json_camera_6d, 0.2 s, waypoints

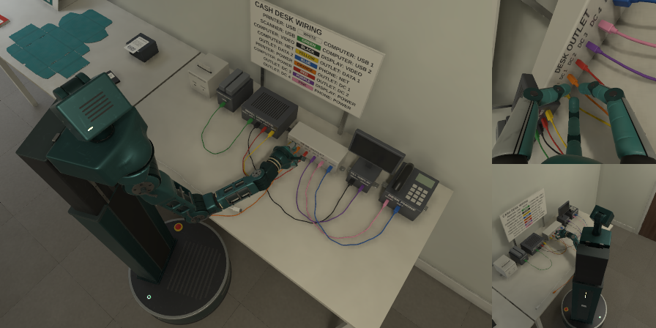R 192 -46 1452, 49 -19 85, -37 84 40, 17, tips 0 -15 151, 15 9 152, -15 9 152. Base. Camera 1292, -3 -53 -85
{"arm": {"position": [0.192, -0.046, 1.452], "rotation": [0.791, 0.509, -0.340, -0.368, 0.839, 0.401], "gripper": 0.017, "thumb": [0.000, -0.015, 0.151], "index": [0.015, 0.009, 0.152], "middle": [-0.015, 0.009, 0.152]}, "base": [0.000, 0.000, 0.000]}

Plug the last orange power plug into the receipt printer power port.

{"arm": {"position": [0.193, -0.046, 1.452], "rotation": [0.791, 0.509, -0.340, -0.367, 0.839, 0.401], "gripper": 0.019, "thumb": [0.000, -0.018, 0.152], "index": [0.016, 0.009, 0.152], "middle": [-0.016, 0.009, 0.152]}, "base": [0.000, 0.000, 0.000]}
